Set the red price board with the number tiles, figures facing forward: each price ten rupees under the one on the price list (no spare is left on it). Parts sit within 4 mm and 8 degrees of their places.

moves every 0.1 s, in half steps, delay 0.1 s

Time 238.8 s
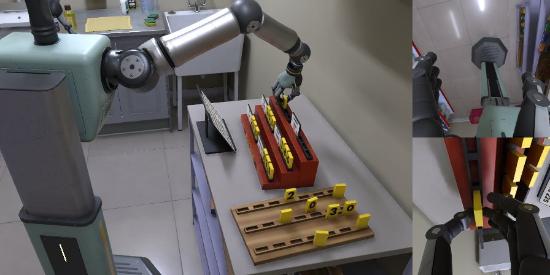C535 R579682577490596526401492489006t500483644i523518647m500507646r477518647e528577511 L362614571500600500600500491126t500576645i523426647m500426647r477426647e295540533

hold
hold
Rt500498500m500510500
Rt500496500m500508499
Rt500495500m500508499
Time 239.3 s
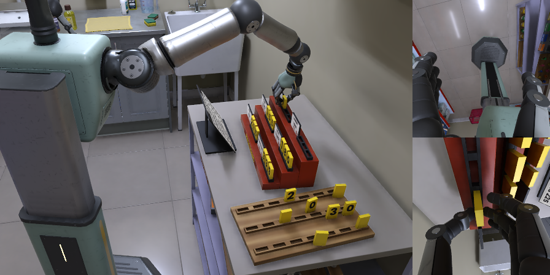C535 R579682577490596526401492489013t500482644i523518647m500512645r477518647e528577511 L362614571500600500600500491126t500576645i523426647m500426647r477426647e295540533

Rt500497500m500508500
Rt500500501m500504502
hold
hold
Rt500501500
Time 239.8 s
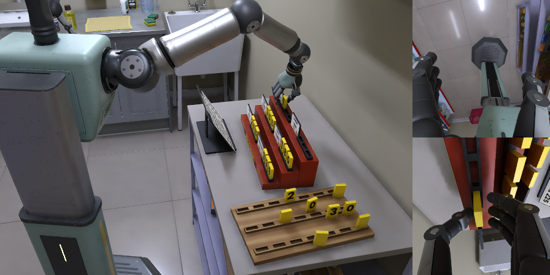C535 R579682577490596526401492489021t500480645i523518647m500518647r477518647e528577511 L362614571500600500600500491126t500576645i523426647m500426647r477426647e295540533

hold
hold
hold
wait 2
R497498500
hold
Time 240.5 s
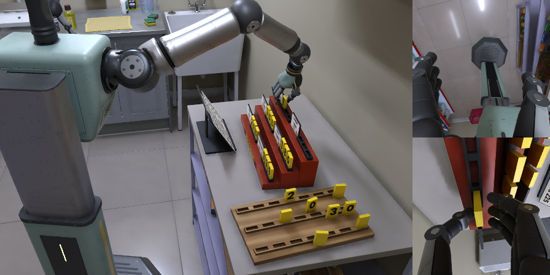C535 R579682577490596526401492489020t500480645i523518647m500518647r477518647e528577511 L362614571500600500600500491126t500576645i523426647m500426647r477426647e295540533

hold
hold
R498478496
R498454493
R498428485499492499500
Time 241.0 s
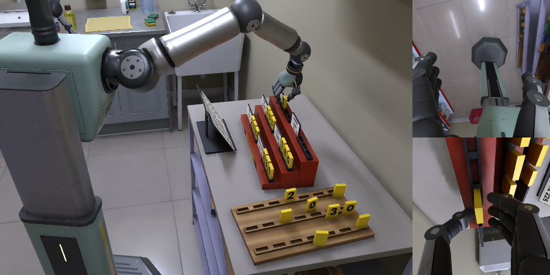C535 R579678577490596526401493489020t500480645i523518647m500518647r477518647e527575510 L362614571500600500600500491126t500576645i523426647m500426647r477426647e295540533

R500416467496482499500
R505424439496472499500
R511442415494466497500
R516468398494464497500
R515488393494462497500
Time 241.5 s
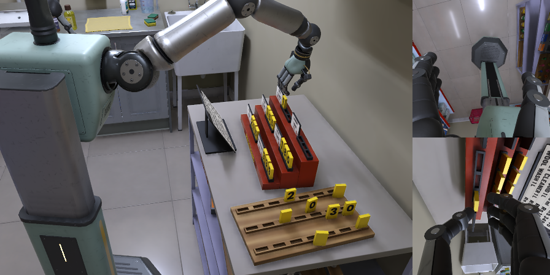C535 R582661560486597519407494464020t500480645i523518647m500518647r477518647e523563503 L362614571500600500600500491126t500576645i523426647m500426647r477426647e295540533

R516500389494462495500
R515504393494464495500
R513508395496464496500
R515512393496464496500
R516516389496462493500
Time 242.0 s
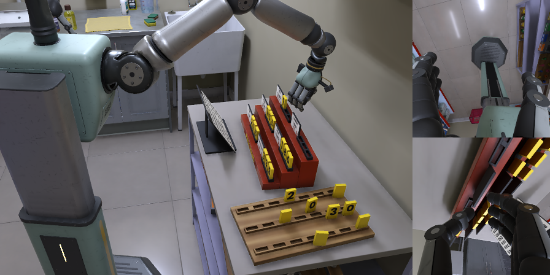C535 R586663530485598510425495433020t500480645i523518647m500518647r477518647e522559497 L362614571500600500600500491126t500576645i523426647m500426647r477426647e295540533

R516518392496462493500
R513520395497464494500
R515526393497464494500
R515530396497464494500
R515532393498462493500
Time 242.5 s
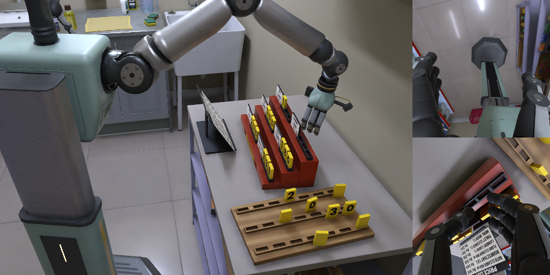C535 R591670501489599503453497412020t500480645i523518647m500518647r477518647e523561493 L362614571500600500600500491126t500576645i523426647m500426647r477426647e295540533

R513534395498462493500
R513536398498464493500
R513540398498462493500e522538485
R512544399501462493500e523544481
R513546400501464493500e524548471
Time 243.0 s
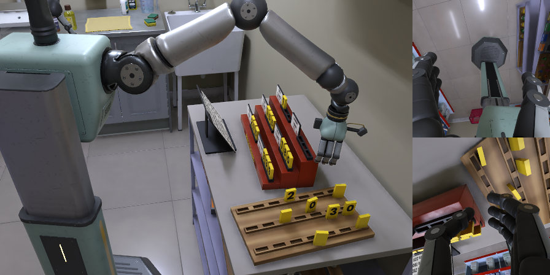C535 R595681473495600499487499401020t500480645i523518647m500518647r477518647e529570487 L362614571500600500600500491126t500576645i523426647m500426647r477426647e295540533

R513548400501464493500
R512550408501464493500
R510548419501468493500
R506540443501480496500
R503532467
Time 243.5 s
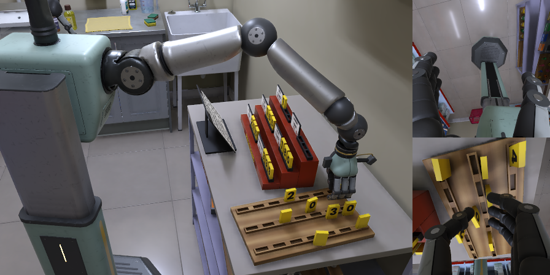C535 R599695450500600500516500401020t500480645i523518647m500518647r477518647e534584477 L362614571500600500600500491126t500576645i523426647m500426647r477426647e295540533

R501516487499498499500
hold
hold
hold
R497516494
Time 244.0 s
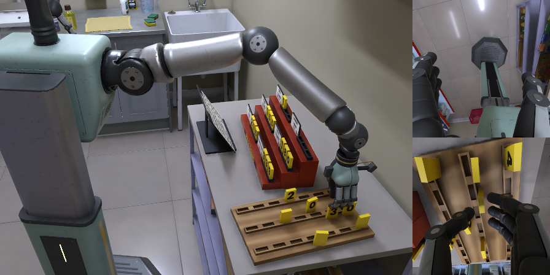C535 R599697449500600500517500402020t500480645i523518647m500518647r477518647e535586476 L362614571500600500600500491126t500576645i523426647m500426647r477426647e295540533

R497532494
R497536497
R499532499
R497516500
R496504499
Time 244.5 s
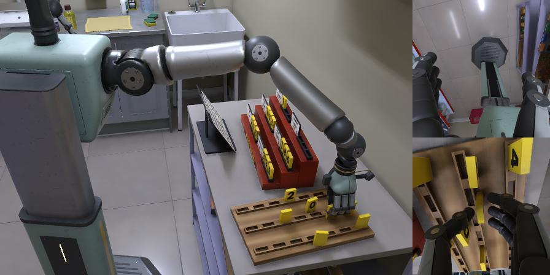C535 R599706448500600500517500401020t500480645i523518647m500518647r477518647e536592476 L362614571500600500600500491126t500576645i523426647m500426647r477426647e295540533

hold
hold
Rt500505500m500491500
Rm500490500
hold
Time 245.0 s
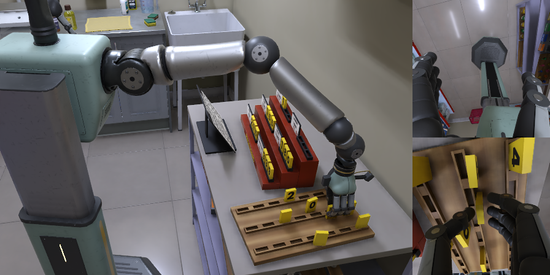C535 R599705448500600500517500401012t500483645i523518647m500513647r477518647e536592476 L362614571500600500600500491126t500576645i523426647m500426647r477426647e295540533

hold
Rt500502500m500497499
Rt500503500m500495499
Rt500504500m500494498
Rt500505499m500492497
Rt500505498m500492496
Rt500505497m500491495
hold
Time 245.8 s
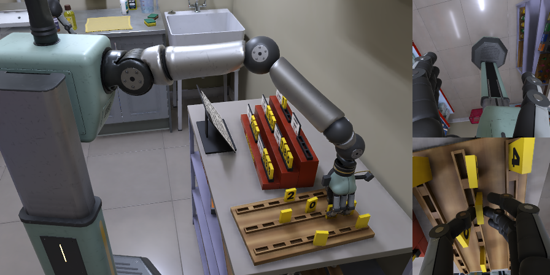C535 R599705448500600500517500401006t500485645i523518647m500509646r477518647e536592476 L362614571500600500600500491126t500576645i523426647m500426647r477426647e295540533

hold
R497478500
R497456503
R496430510501512499500
R492410520501526501500
R490402537501532501500
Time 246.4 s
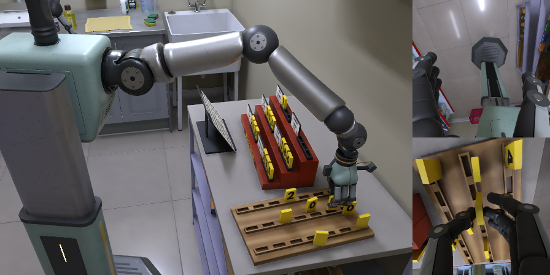C535 R599692451500600500508500400006t500485645i523518647m500509646r477518647e533581478 L362614571500600500600500491126t500576645i523426647m500426647r477426647e295540533

R488408554500536500500
R486422571500538500500
R483438586500536500500
R482448593501536501500
R482456595501536501500
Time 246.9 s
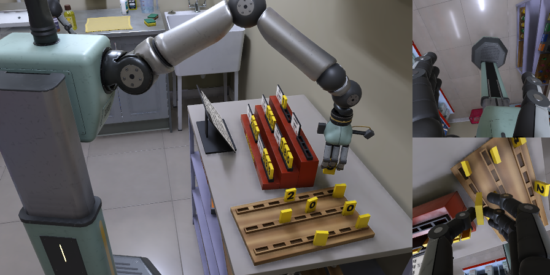C535 R596673469501600500477500403006t500485645i523518647m500509646r477518647e526565486 L362614571500600500600500491126t500576645i523426647m500426647r477426647e295540533

R482460598500536500500
R481462600500538500500
R481466600501536501500
R482468601501536501500
R481470603501536501500
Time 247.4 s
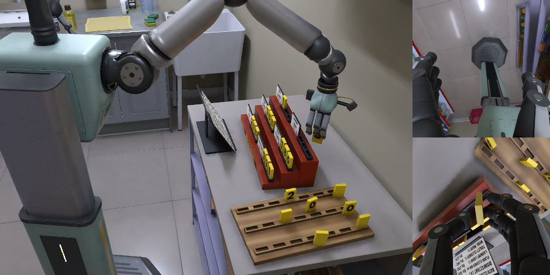C535 R591663501500600500442500419006t500485645i523518647m500509646r477518647e517553497 L362614571500600500600500491126t500576645i523426647m500426647r477426647e295540533

R481476600500536500500
R481478605500536500500
R481480605501536501500
R480484604503536500500
R481488605501538499500
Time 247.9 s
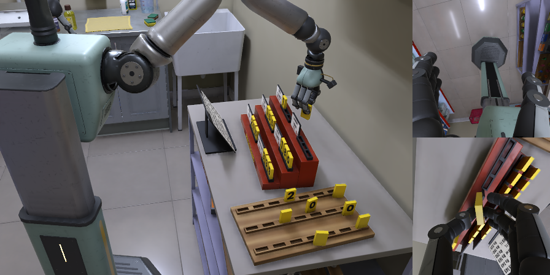C535 R586658530499600500418499443006t500485645i523518647m500509646r477518647e513551504 L362614571500600500600500491126t500576645i523426647m500426647r477426647e295540533

R481492605500538500500
R480498604501536501500
R480514604501536501500
R482530595500536500500
R487554573501536499500
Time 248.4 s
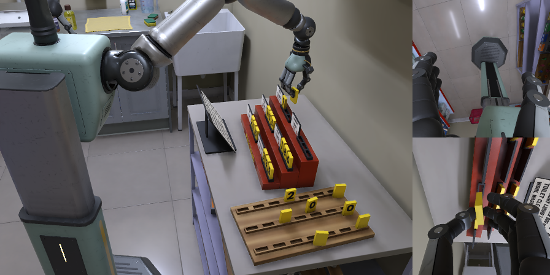C535 R582661558499600499403498475006t500485645i523518647m500509646r477518647e515559516 L362614571500600501600500491126t500576645i523426647m500426647r477426647e295540533

R490570548501532499500
R495562523503520500500
R496542507503508500500
R496520499
R494504497500500500500
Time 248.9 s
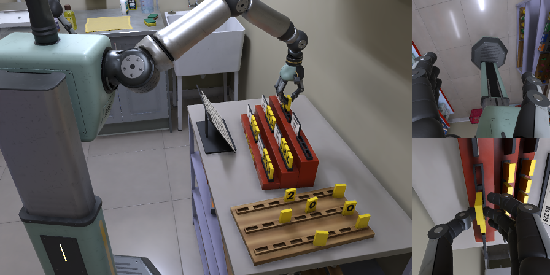C535 R581675565499600500400499492006t500485645i523518647m500509646r477518647e519568520 L362614571500600501600500491126t500576645i523426647m500426647r477426647e295540533

hold
R499496499
hold
R499500499
R496500499499500499500
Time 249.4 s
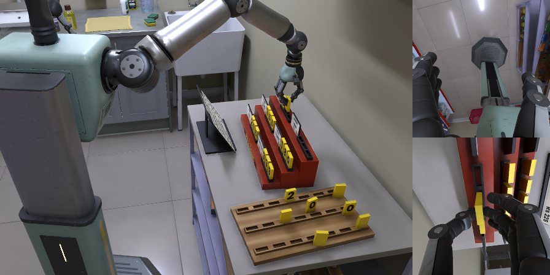C535 R581675566499600500400499492006t500485645i523518647m500509646r477518647e519568521 L362614571500600500600500491126t500576645i523426647m500426647r477426647e295540533

R496502499
R496502499
R497504497
R499506499
R499506499
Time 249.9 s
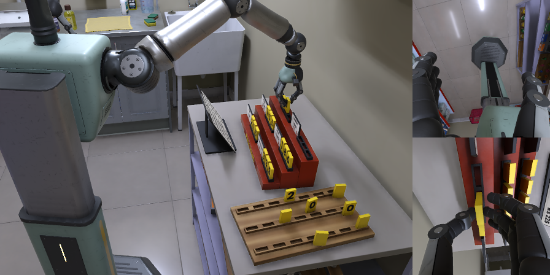C535 R580677566499600499400499492006t500485645i523518647m500509646r477518647e519569522 L362614571500600500600500491126t500576645i523426647m500426647r477426647e295540533

R497506497
R497506497
R496506499
R496506499
R497506497
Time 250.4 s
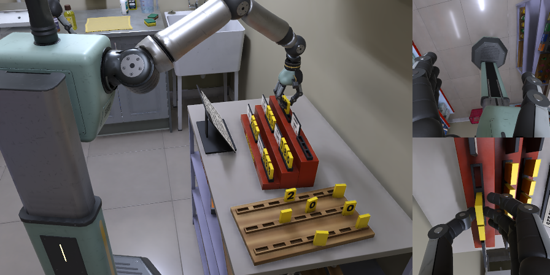C535 R580680566499600499400499492006t500485645i523518647m500509646r477518647e520571522 L362614571500600500600500491126t500576645i523426647m500426647r477426647e295540533

hold
hold
hold
Rt500494500m500509500
R497498497t500491500m500508499
Rt500489500m500508499
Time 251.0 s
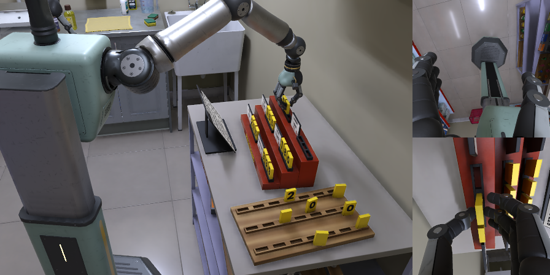C535 R580680566499600499400499492014t500482645i523518647m500513646r477518647e520571522 L362614571500600500600500491126t500576645i523426647m500426647r477426647e295540533

Rt500496500m500507500
Rt500501500m500503501
Rt500504500m500501501
hold
hold
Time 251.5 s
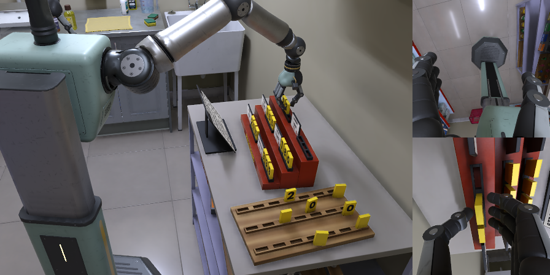C535 R580680566499600499400499492022t500479645i523518647m500519646r477518647e520571522 L362614571500600500600500491126t500576645i523426647m500426647r477426647e295540533

hold
hold
R497480497
R498458496500504500500
R501434487500514500500
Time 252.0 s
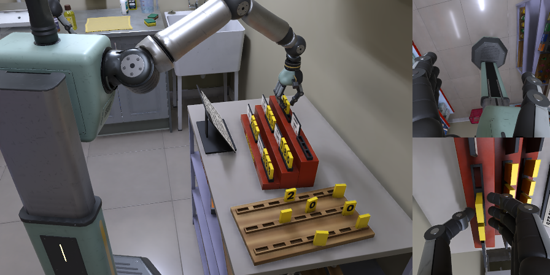C535 R580677566499600499400499493020t500480645i523518647m500518646r477518647e519569521 L362614571500600500600500491126t500576645i523426647m500426647r477426647e295540533

R506420473500526500500e485460481
R515428446500536500500
R524450421500542500500
R529480407500544500500
R533500400500544500500
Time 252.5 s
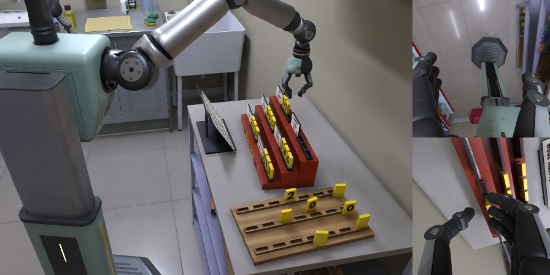C535 R586662550499600500404499526020t500480645i523518647m500518646r477518647e519560509 L362614571500600500600500491126t500576645i523426647m500426647r477426647e295540533

R532510398500544500500
R530514400500544500500
R528518403499542499500
R529522401499544499500
R530526403499544499500
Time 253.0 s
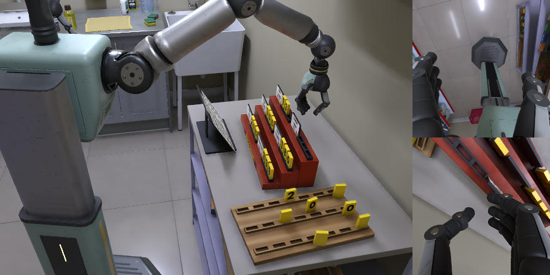C535 R595667523499600500423499564020t500480645i523518647m500518646r477518647e525563493 L362614571500600500600500491126t500576645i523426647m500426647r477426647e295540533

R531532406500542500500
R529536407500542500500
R528540408499544499500
R528542411499544499500
R528546411499542499500
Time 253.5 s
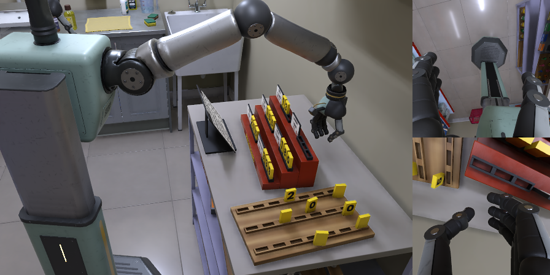C535 R604678497499600500456500590020t500480645i523518647m500518646r477518647e530573481 L362614571500600500600500491126t500576645i523426647m500426647r477426647e295540533

R525548414500542497500
R525550417501542499500
R524552424500540500500
R520554434499536499500
R513544454499524499500
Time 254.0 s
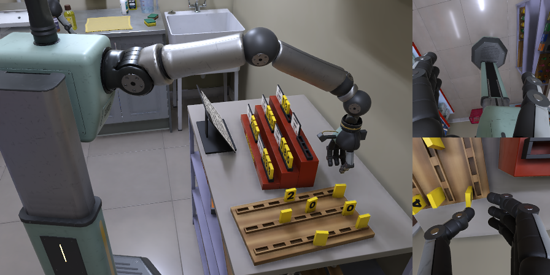C535 R611692476500600500493500600020t500480645i523518647m500518646r477518647e535590474 L362614571500600500600500491126t500576645i523426647m500426647r477426647e295540533

R506530476
R500514489499502499500
hold
hold
hold
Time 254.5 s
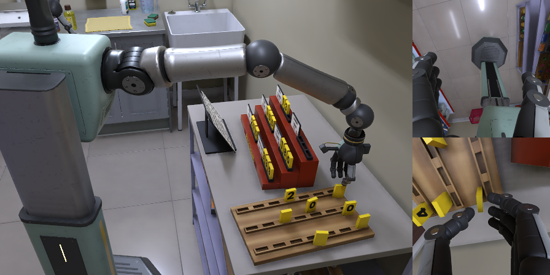C535 R612697473500600500497500600020t500480645i523518647m500518646r477518647e536594473 L362614571500600500600500491126t500576645i523426647m500426647r477426647e295540533

R498516496
R498534496501500501500
R497540497
R499532499
R497516497
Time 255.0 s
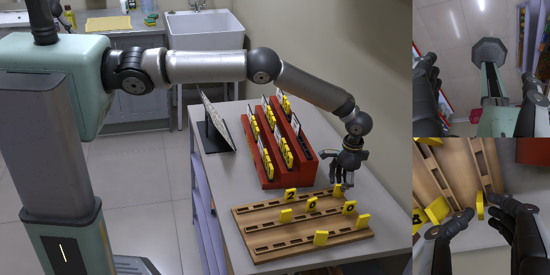C535 R612705472499600500497500600020t500480645i523518647m500518646r477518647e537600474 L362614571500600500600500491126t500576645i523426647m500426647r477426647e295540533

R496502499501500499500
hold
hold
Rt500505501m500491501
hold
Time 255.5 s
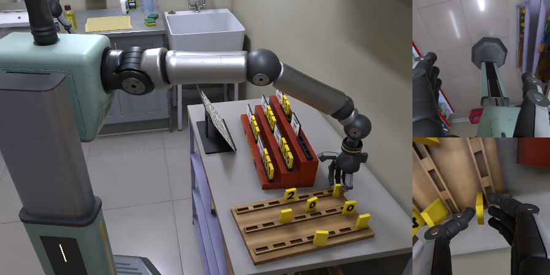C535 R612705472500600501497499600018t500481645i523518647m500517647r477518647e537600473 L362614571500600500600500491126t500576645i523426647m500426647r477426647e295540533

Rt500504500m500491500
hold
hold
Rt500502499m500495499
Rt500504499m500494498
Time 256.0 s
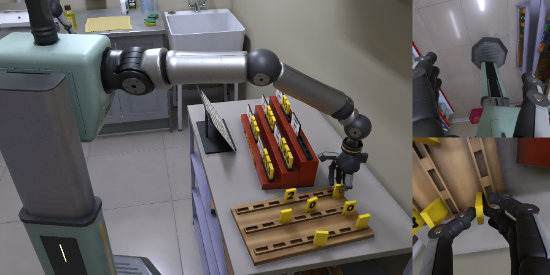C535 R612705472500600501497499600008t500484645i523518647m500510647r477518647e537600473 L362614571500600500600500491126t500576645i523426647m500426647r477426647e295540533

Rm500493497
Rt500505499m500492497
Rt500506498m500492496
hold
hold
R497480497
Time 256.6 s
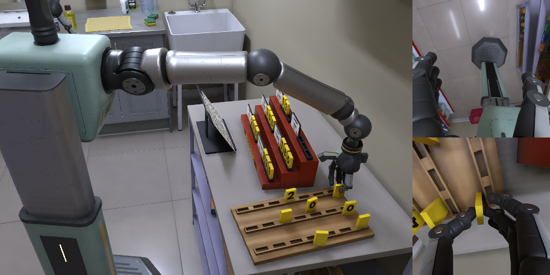C535 R612705472500600501497499600006t500485645i523518647m500509647r477518647e537600473 L362614571500600500600500491126t500576645i523426647m500426647r477426647e295540533

R497458500500498500500
R496428504500486500500
R490410510500472500500
R487400523500462500500
R480404539500458500500e478418521
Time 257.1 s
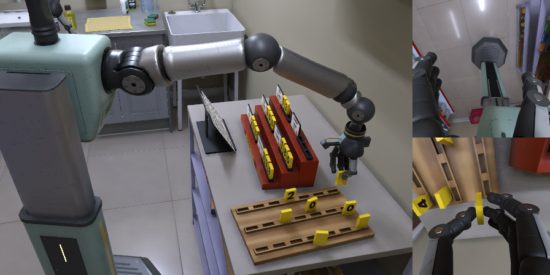C535 R611687475500600500479500598006t500485645i523518647m500509647r477518647e534585473 L362614571500600501600500491126t500576645i523426647m500426647r477426647e295540533

R475416559500456500500
R467432576501456501500
R465444585501458501500
R465448588501458501500
R462454591500456500500
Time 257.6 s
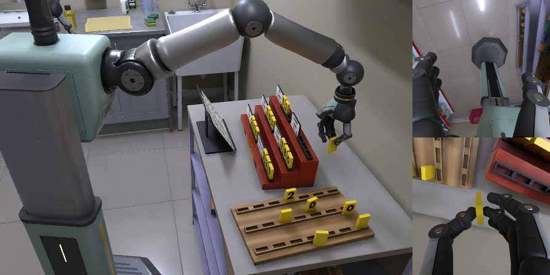C535 R603668497500600500441500581006t500485645i523518647m500509647r477518647e527566482 L362614571500600500600500491126t500576645i523426647m500426647r477426647e295540533

R464460589500458500500
R464462592501458501500
R462466593501458501500
R461472595500456500500
R461476598500456500500
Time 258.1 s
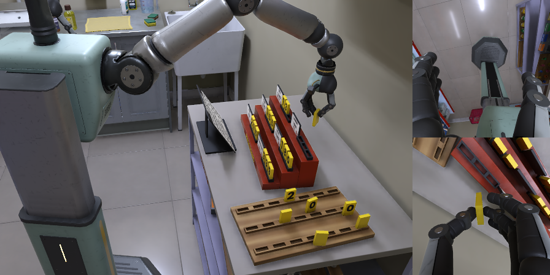C535 R593659523500600500413500550006t500485645i523518647m500509647r477518647e521557495 L362614571500600501600500491126t500576645i523426647m500426647r477426647e295540533

R460484596501458501500
R461490595503458500500
R462506593501456499500e485502560
R465526588500458500500e491514563
R474554563501460501500e505530551
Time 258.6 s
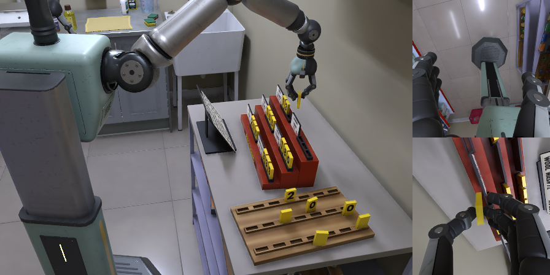C535 R583661550499600499401499511006t500485645i523518647m500509647r477518647e516557510 L362614571500600501600500491126t500576645i523426647m500426647r477426647e295540533

R486572533501464501500
R495566512501476499500
R499544501501490499500
R497518497
hold
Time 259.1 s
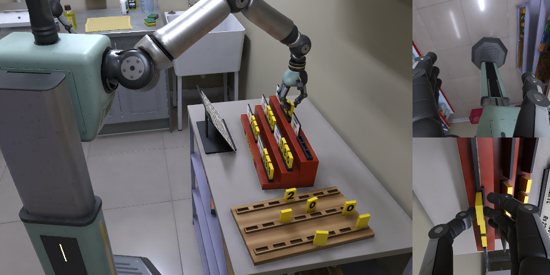C535 R582675555499600499400499492006t500485645i523518647m500509647r477518647e519564516 L362614571500600501600500491126t500576645i523426647m500426647r477426647e295540533

hold
hold
R499498499500498500500
R499500499500498503500
R497502500500498506500
